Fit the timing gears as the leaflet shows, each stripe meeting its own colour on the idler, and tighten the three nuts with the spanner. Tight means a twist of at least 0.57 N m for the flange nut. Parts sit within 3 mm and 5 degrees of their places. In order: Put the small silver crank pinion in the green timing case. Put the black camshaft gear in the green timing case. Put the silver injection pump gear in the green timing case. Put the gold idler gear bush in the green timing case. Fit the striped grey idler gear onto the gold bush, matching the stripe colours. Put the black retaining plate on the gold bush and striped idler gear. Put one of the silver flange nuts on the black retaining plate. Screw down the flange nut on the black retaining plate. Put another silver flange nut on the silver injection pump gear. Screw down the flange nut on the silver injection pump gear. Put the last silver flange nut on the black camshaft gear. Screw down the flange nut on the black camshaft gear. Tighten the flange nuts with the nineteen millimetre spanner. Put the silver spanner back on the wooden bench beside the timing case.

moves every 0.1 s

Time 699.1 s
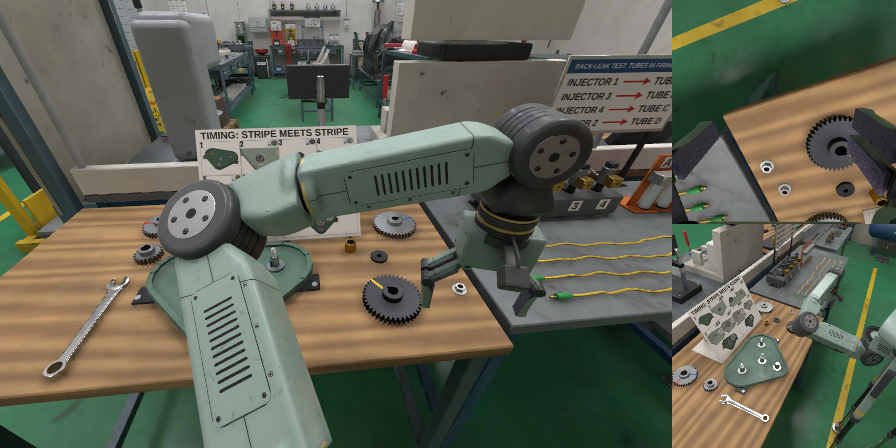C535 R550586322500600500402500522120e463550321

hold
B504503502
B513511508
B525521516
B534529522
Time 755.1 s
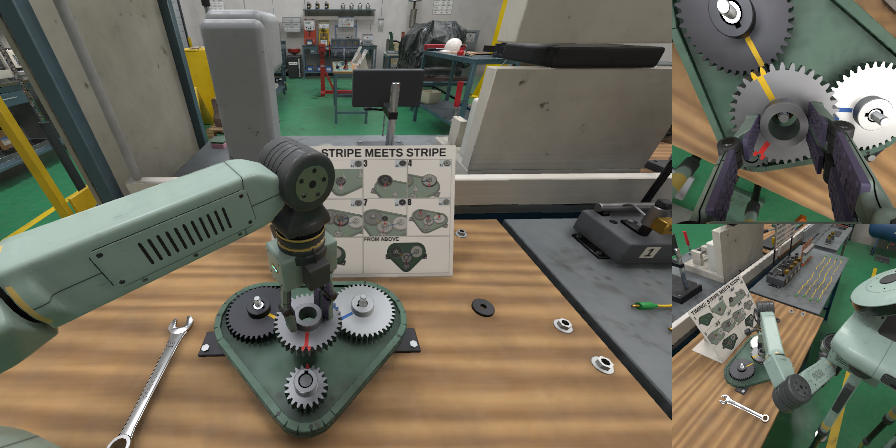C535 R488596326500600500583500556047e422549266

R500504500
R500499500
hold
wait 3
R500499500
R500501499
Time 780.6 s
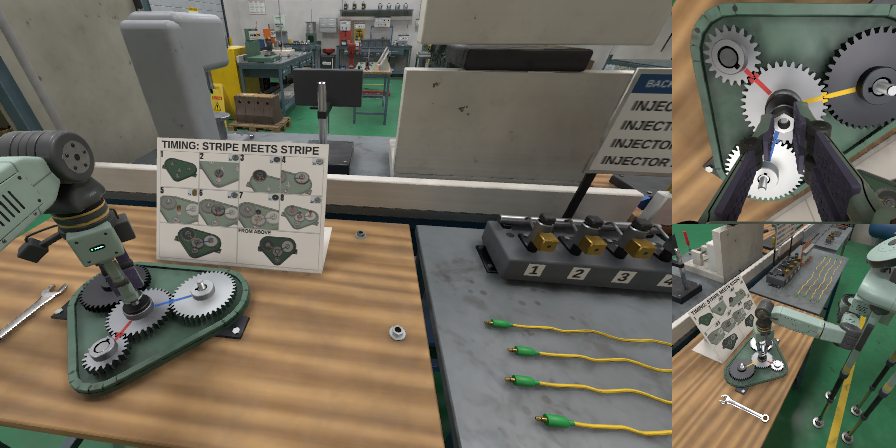C535 R405597339500600500438500578018e419550251

R500506500
hold
hold
R500500500
hold
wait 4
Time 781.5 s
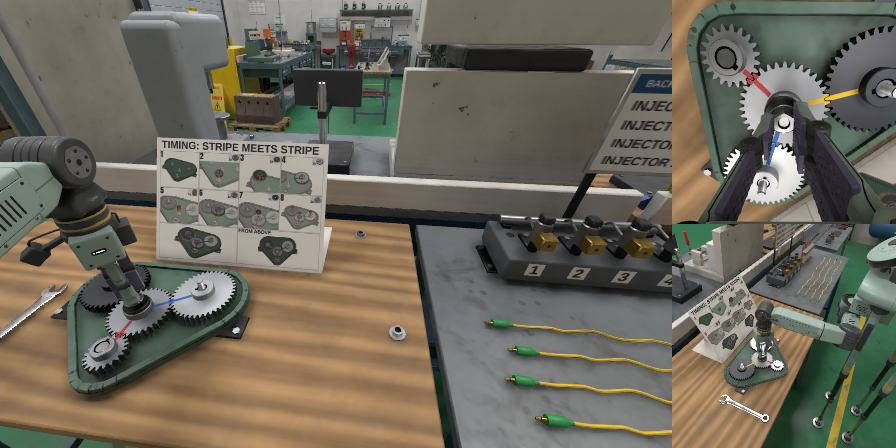C535 R405598339500600500438500578018e419551251

R500500500501523500500
R500500500501546500500
R500500500500556500500
R500500500500557500500
R499500500500558500500
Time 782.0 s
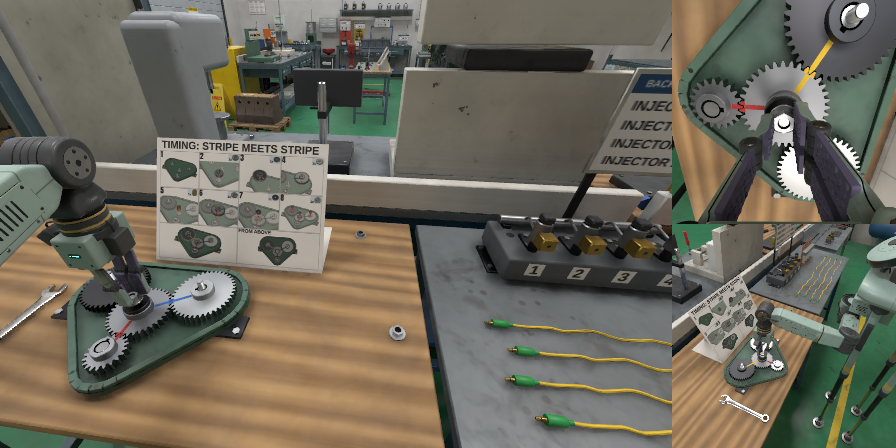C535 R405598339500600500516500599018e417555251

R499500501500558500500
R499500501501558500500
R500500501501558500500e500500499
R499500501501558500500
R499500501501559500500
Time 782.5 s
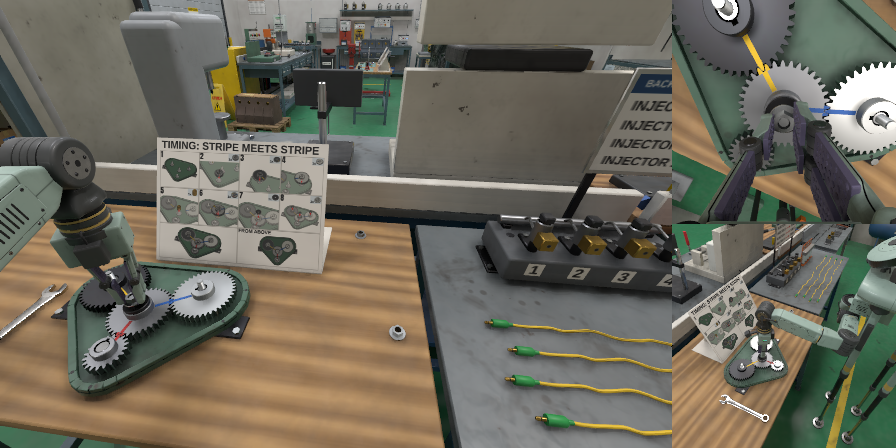C535 R405598339500600500594500535018e416557252

R499500501500558500500e499504501
R500500501501558500500e502492498
R500500501501558500500
R500500501500558500500
R500500501500558500500e500501501
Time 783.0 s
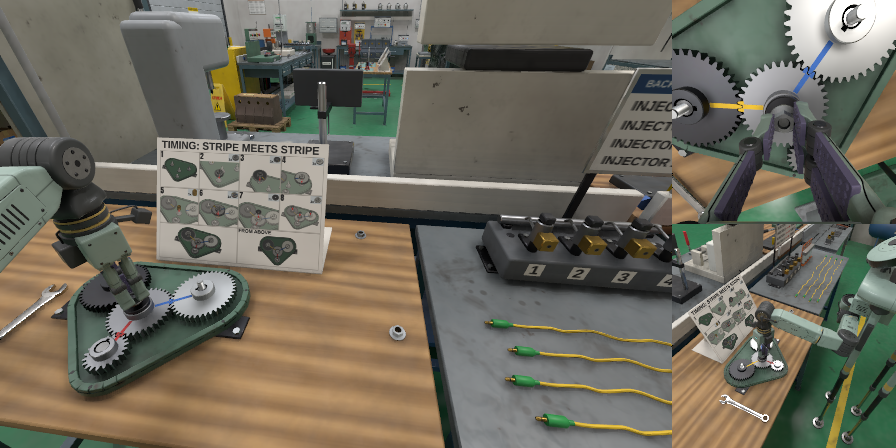C535 R405598339500600500577500437018e416558252

R500500501501558500500e501496499
R500500501501558500500
R500500501500557500500
R500500501500558500500e501497500
R500500501501558500500
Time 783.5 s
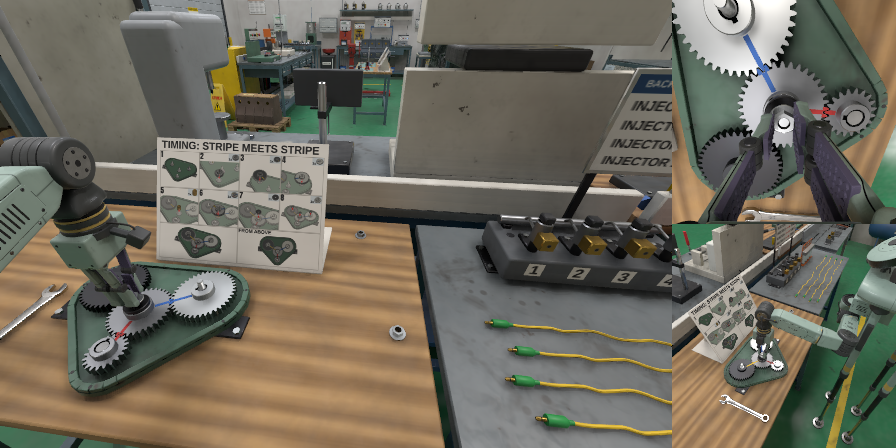C535 R405598339500600500484500401018e416558252

R500500501501559500500
R500500501500555500500e499505501
R500500501500545500500
R500500501501534500500
R500500500501522500500
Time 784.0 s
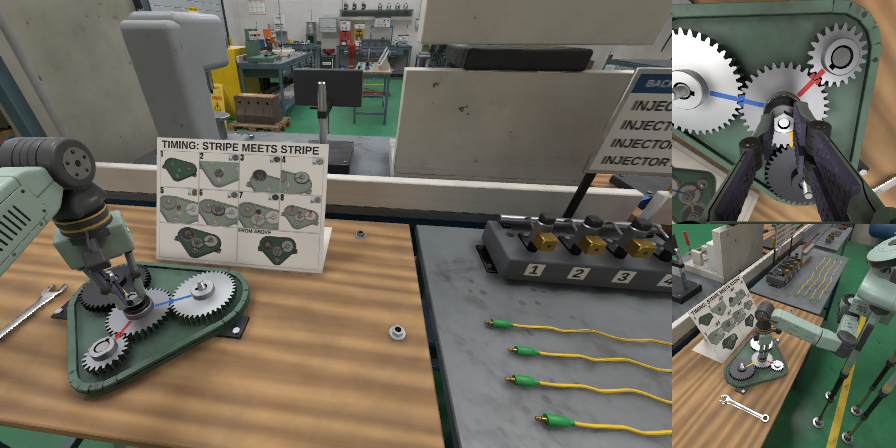C535 R405598339500600500417500444018e416560252

R500500500500513500515
R500500500500506500508
hold
hold
R500500500500496500500
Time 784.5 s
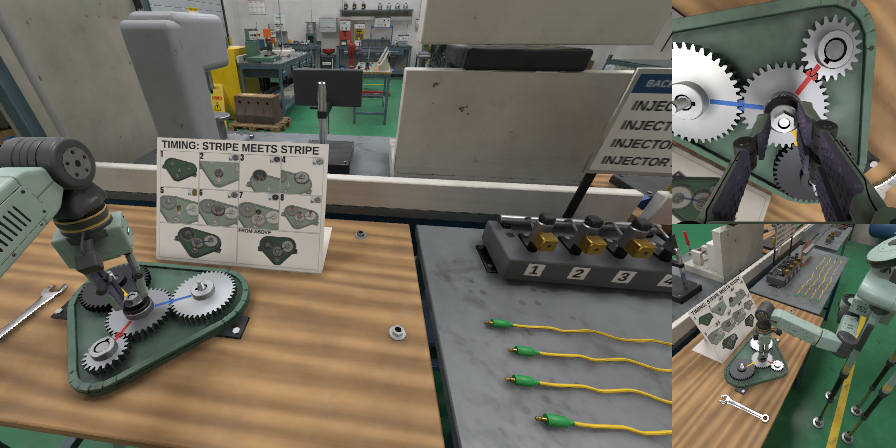C535 R405598339500600500413500450026e416560252

R500500500500475500500
R500500500500453500500
R500500500500440500500
R500500500500438500500
R500500500500438500500
